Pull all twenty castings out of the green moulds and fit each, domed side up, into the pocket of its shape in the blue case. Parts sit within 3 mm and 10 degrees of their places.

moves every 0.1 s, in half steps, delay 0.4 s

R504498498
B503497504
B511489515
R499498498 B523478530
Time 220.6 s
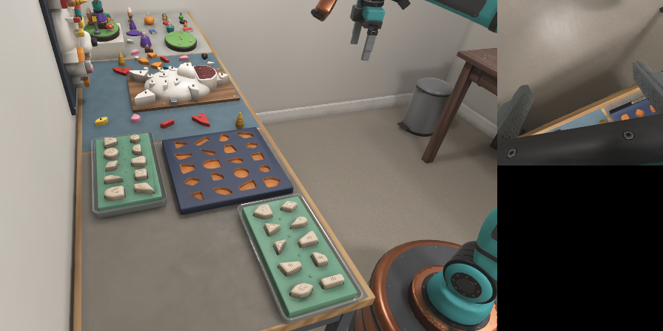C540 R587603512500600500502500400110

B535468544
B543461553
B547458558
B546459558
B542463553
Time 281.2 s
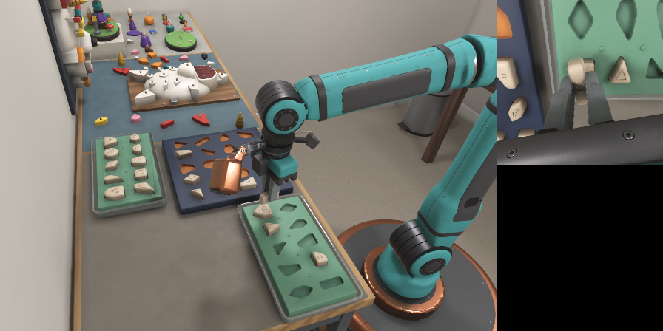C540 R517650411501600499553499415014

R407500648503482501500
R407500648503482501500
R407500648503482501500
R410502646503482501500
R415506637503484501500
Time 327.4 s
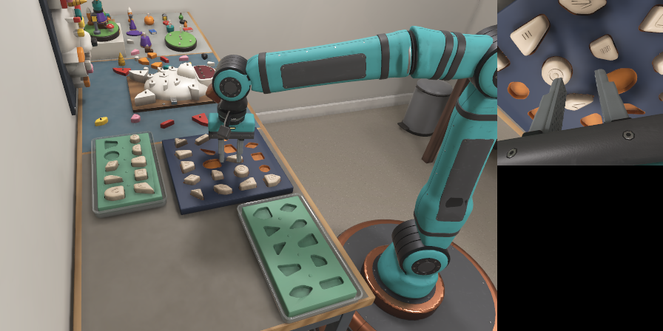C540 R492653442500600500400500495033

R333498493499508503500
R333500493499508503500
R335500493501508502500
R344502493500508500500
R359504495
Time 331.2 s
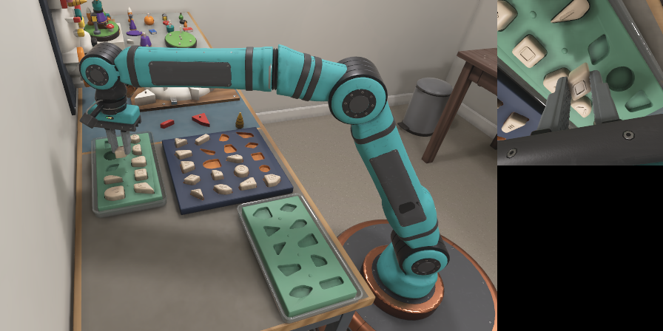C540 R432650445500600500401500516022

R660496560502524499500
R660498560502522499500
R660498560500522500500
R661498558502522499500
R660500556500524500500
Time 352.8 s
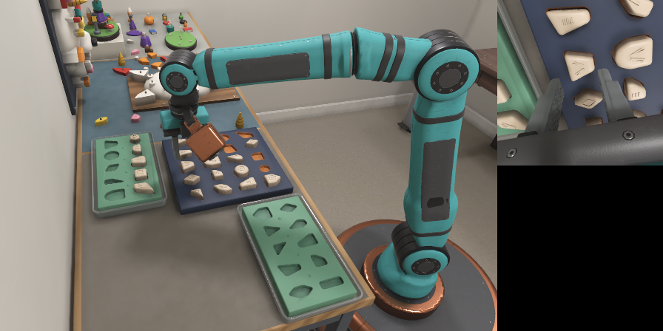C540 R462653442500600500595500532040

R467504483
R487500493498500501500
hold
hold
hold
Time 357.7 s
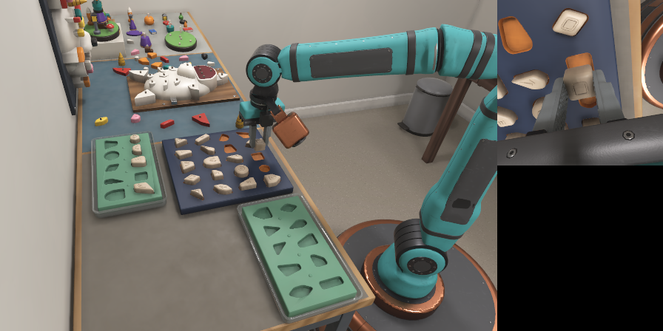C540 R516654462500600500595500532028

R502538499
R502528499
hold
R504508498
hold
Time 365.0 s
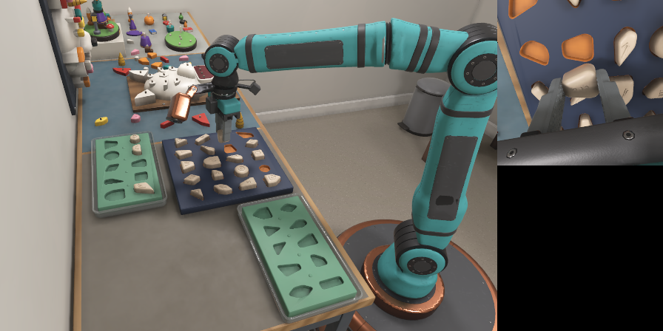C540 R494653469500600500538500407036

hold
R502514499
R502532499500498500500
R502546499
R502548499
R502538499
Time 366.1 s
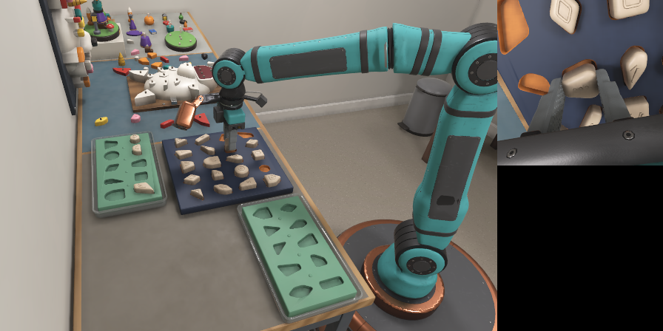C540 R496662470500600500533500406036

R504498498500500500510
hold
hold
hold
R502484499
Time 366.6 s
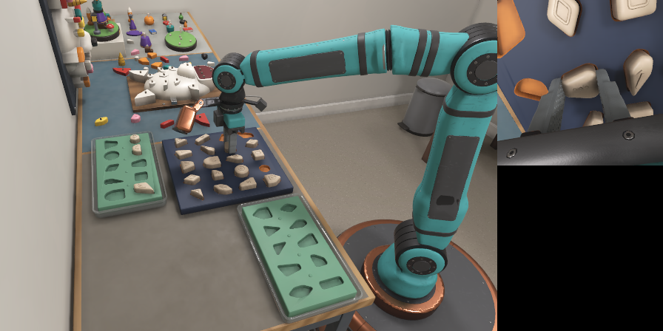C540 R496664470500600500533500406037

R502462499
R490442498501510502500
R472436494501528502500
R440446488500550500487
R408464482500572500500
R381478477500586500500
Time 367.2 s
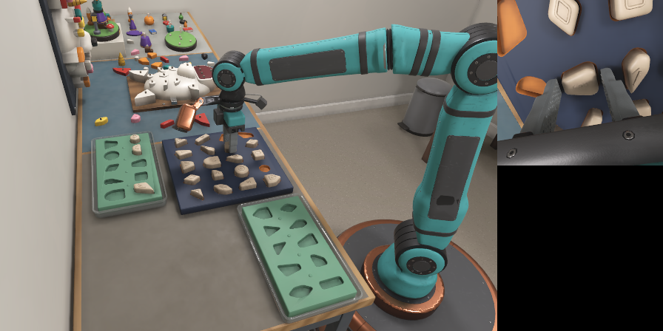C540 R496660470500600500532500405046

R366490474500596500500
R359494473500598500500
R353496471500600500500
R351498472501598502500
R351498472501598502500
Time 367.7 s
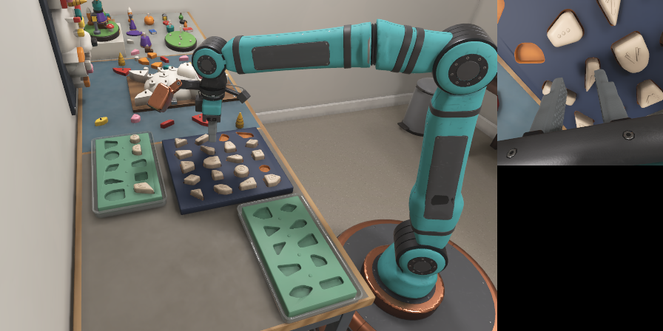C540 R478653467500600500487500401033

R357502474501598502500
R367502475500596500500
R385506477500584500500
R410508481500568500500
R440508488501546502500
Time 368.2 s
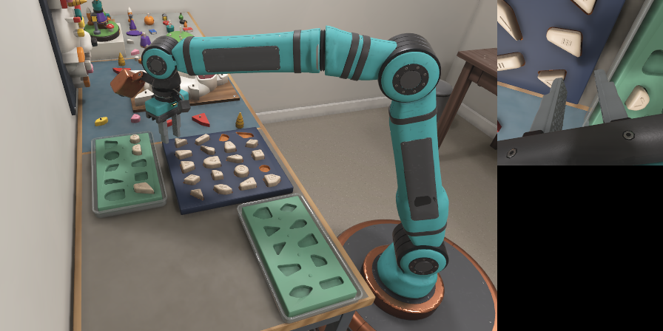C540 R449653462500600500429500430033

R470504493501526502500
hold
hold
hold
hold
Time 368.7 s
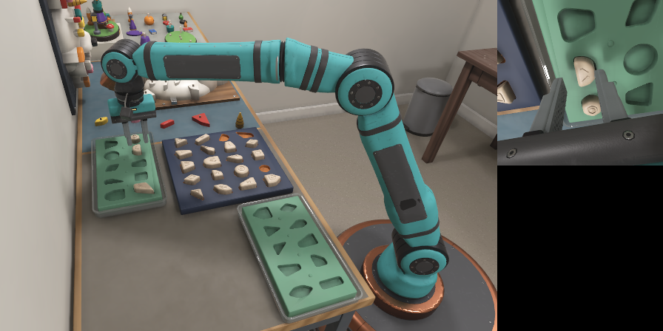C540 R432655459500600500405500468033

R502514499
R502528499
R502538499
R502538499
R502524499
hold
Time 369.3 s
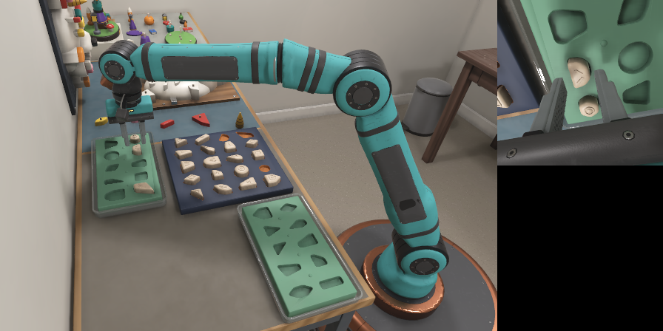C540 R431656459500600500405500469033

hold
R504498498500500500468
hold
hold
hold
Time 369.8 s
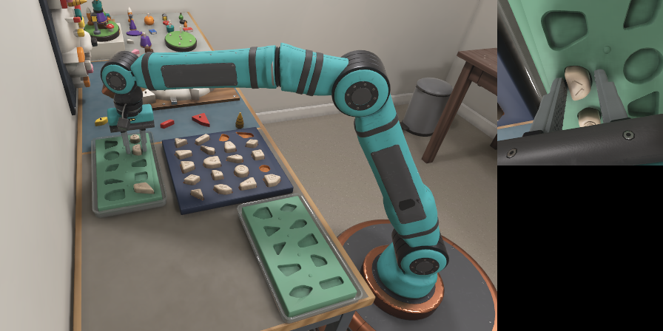C540 R431662459500600500405500469033

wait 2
R502488499
R502476499
R502456499
R504442500500496500500
R516438505500478500500
R532446511500454500500
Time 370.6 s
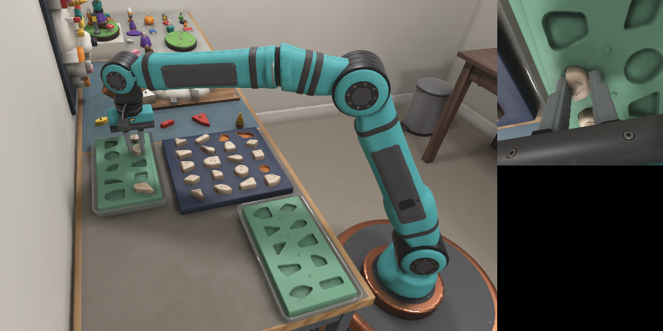C540 R431661459500600500405500469021

R556460521500424500500
R575474529500402500500
R591484535500388500500
R600492539500382500500
R603494540500378500500
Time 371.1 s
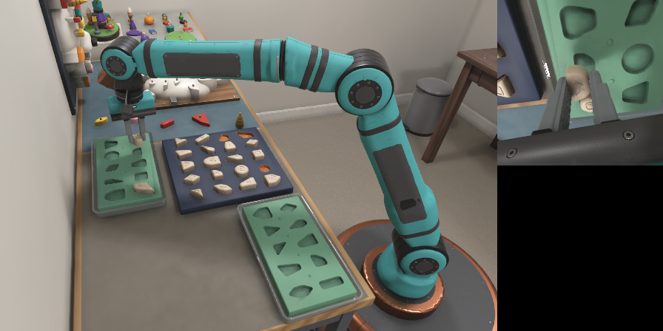C540 R434652460500600500410500456021

R606496541500376500500
R606496541500376500500
R606498541500376500500
R606496541500378500500
R606498541500378500500
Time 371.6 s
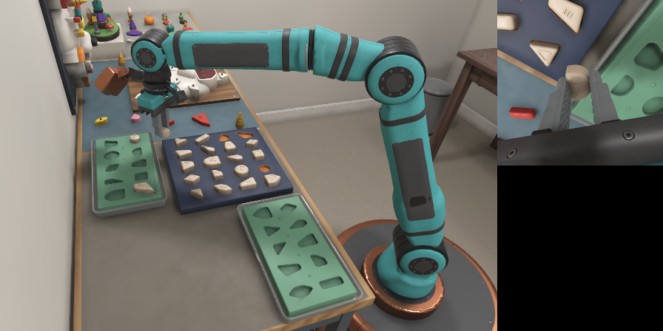C540 R453650467500600500473500404021

R606498541500378500500
R604500542499378498500
R598504538499382498500
R590510535499388498500
R572516527500406500500
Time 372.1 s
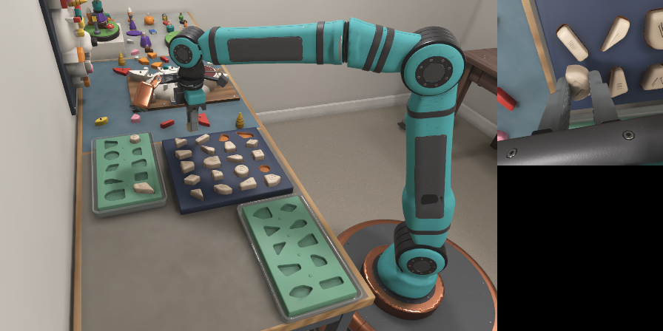C540 R473650475499600500553501415021

R556520521502428499500
R535516512502456499500
hold
hold
R504496500500498500500
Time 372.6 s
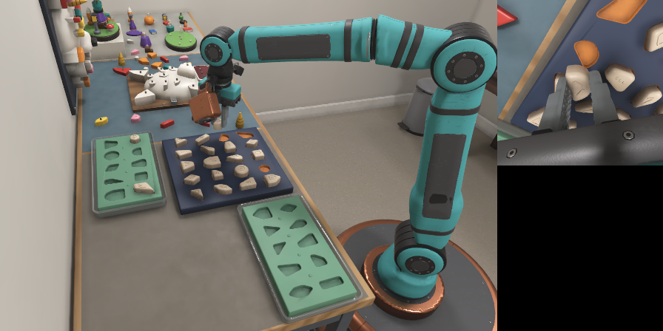C540 R490652482499600500596501471021

hold
R502496499
R502506499
R502524499500502500500
R504538498
R504546498
R504542498
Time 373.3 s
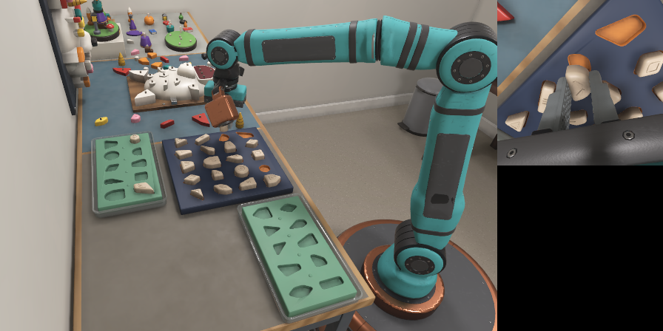C540 R492654483500600500598500480021

R502534499
R502522499
R502512499
hold
hold
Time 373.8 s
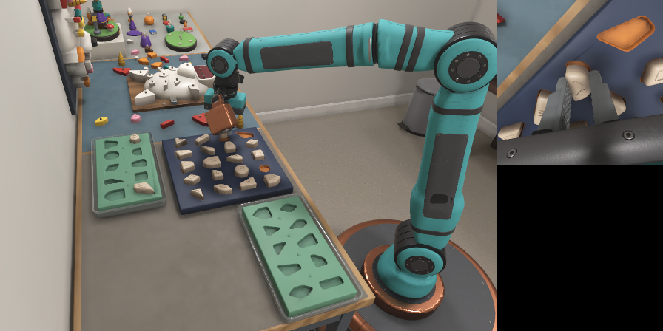C540 R492661483500600500598500479021

hold
R504498498500500500510
hold
hold
hold
R502484499
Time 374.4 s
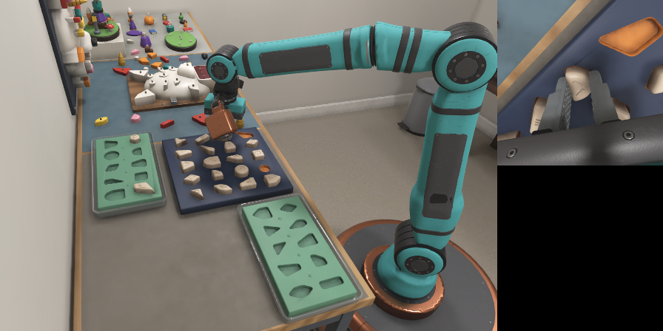C540 R492664483500600500598500479021

R502460499
R489442496500504500500
R471436492500508500500
R440448488500516500504
R409464483500522500500
R381478477500528500500
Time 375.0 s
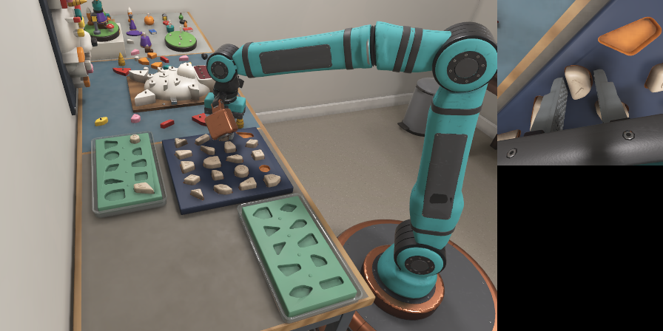C540 R492661483500600500598500479031

R366488474500530500500
R358494471501532502500
R353496471501532502500
R353498471501532502500
R351498472501532502500
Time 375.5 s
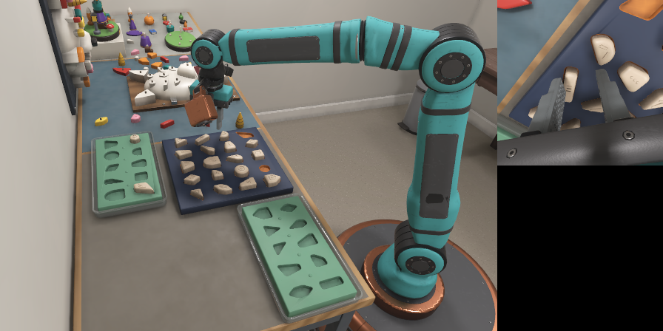C540 R477653480501600500594499467035

R358502471501530502500
R366502474499530503500
R385506477499526503500
R410508482499522503500
R442508487500514500500
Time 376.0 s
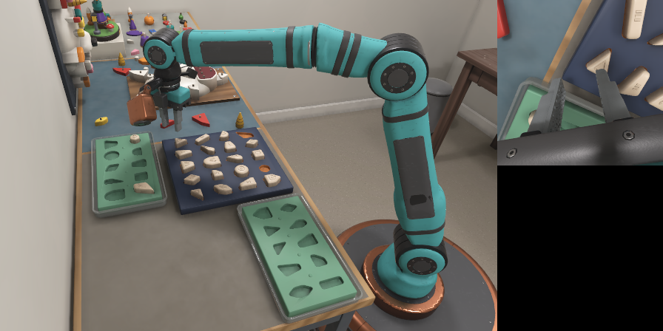C540 R448653475501600500585499447035

R469504491
hold
hold
hold
hold
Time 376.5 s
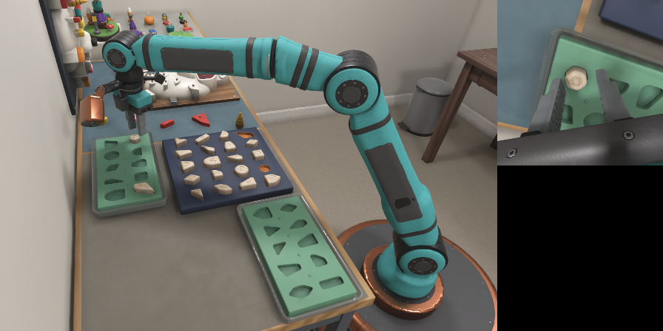C540 R428655472500600500576499435035

R503514501
R503528501
R504538500
R502536499
R504524498
hold
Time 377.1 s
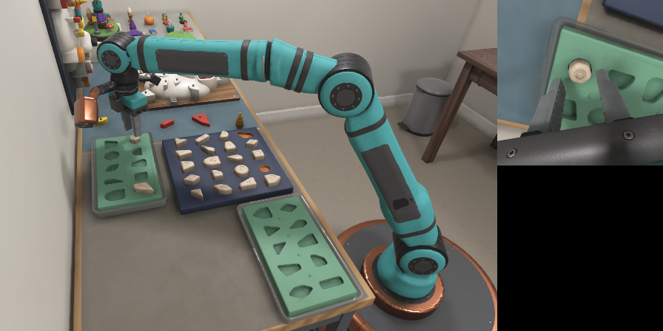C540 R427656471501600500575500434035

hold
R502496499501500502465
hold
hold
hold
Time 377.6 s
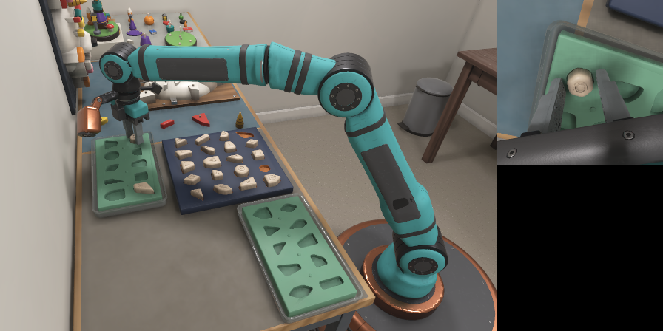C540 R427662472501600500575499434035

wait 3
R504488498
R504478498
R504456498
R505440497
R523438493
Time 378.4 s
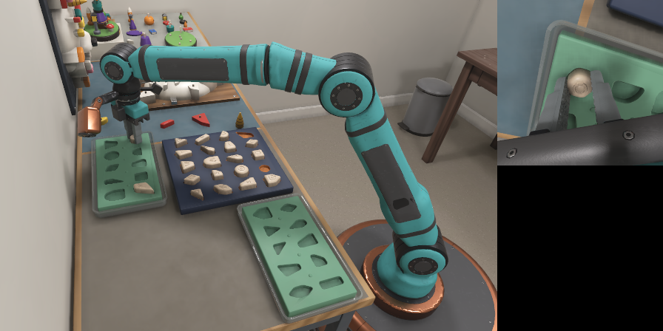C540 R427662472500600500575500434024

R549446486
R586460479
R616474473
R640484467
R654492463
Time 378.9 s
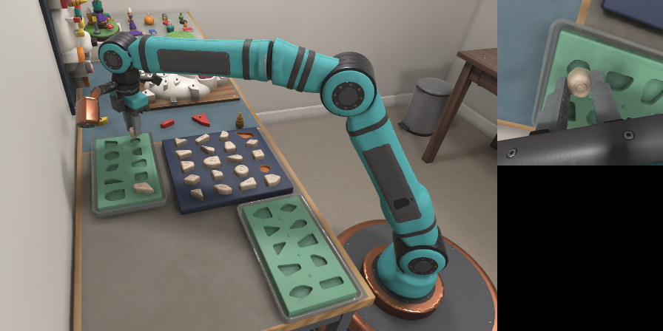C540 R430653471500600500575500434024

R661496459
R664498460
R664496460
R664496460
R664496460
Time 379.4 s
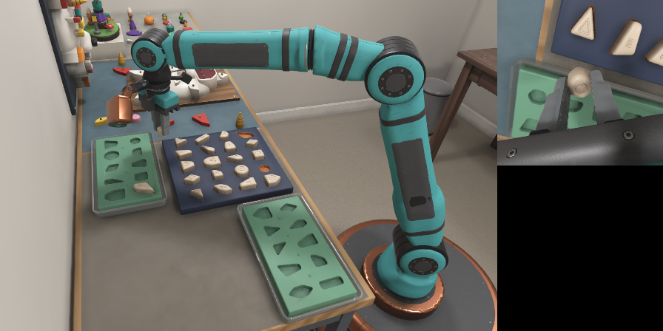C540 R455650465499600500576501434024

R664498460
R664498460
R662500461
R654506463
R639510466
